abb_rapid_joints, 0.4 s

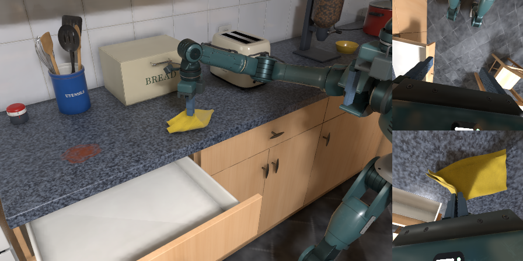R joints 66 73 -41 73 75 -112 -132, 425 -571 980, 0 0 -100, -81 -59 0, 4. L joints 144 6 -102 78 -37 97 -110, 351 -31 1201, 0 0 -100, 0 100 0, 110. Torso joints 332. Camera 949 217 1503, -48 -69 -54, -82 57 -1
T_ROB_R: MoveAbsJ [66.0,73.5,-41.4,73.4,75.3,-111.9,-132.0], vmax, fine, tool0;
T_ROB_R: g_MoveTo 3.7;
T_ROB_L: MoveAbsJ [143.9,5.9,-102.2,77.9,-36.8,97.2,-110.4], vmax, fine, tool0;
T_ROB_L: g_MoveTo 110.0;
Set_torso [332.2];

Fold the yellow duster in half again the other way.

T_ROB_R: MoveAbsJ [62.6,78.8,-39.7,75.2,77.7,-110.0,-118.9], vmax, fine, tool0;
T_ROB_R: g_MoveTo 5.5;
